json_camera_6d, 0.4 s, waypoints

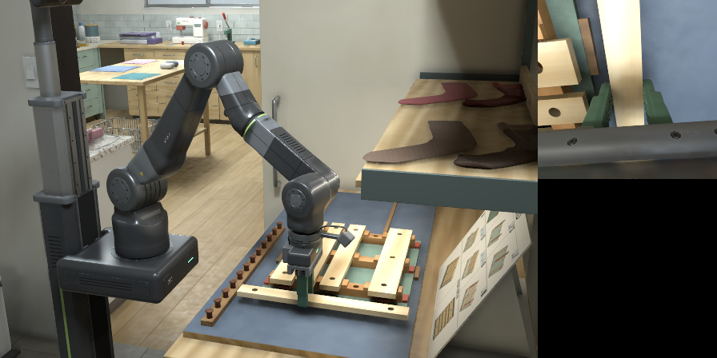R 77 245 1321, 2 95 31, -31 30 -90, 33. Base. Camera 685, -2 -95 -30
{"arm": {"position": [0.077, 0.245, 1.321], "rotation": [0.951, 0.077, -0.299, -0.309, 0.297, -0.904], "gripper": 0.033}, "base": [0.000, 0.000, 0.000]}

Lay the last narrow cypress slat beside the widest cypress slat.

{"arm": {"position": [0.096, 0.210, 1.330], "rotation": [0.881, 0.129, -0.455, -0.473, 0.279, -0.836], "gripper": 0.000}, "base": [0.000, 0.000, 0.001]}
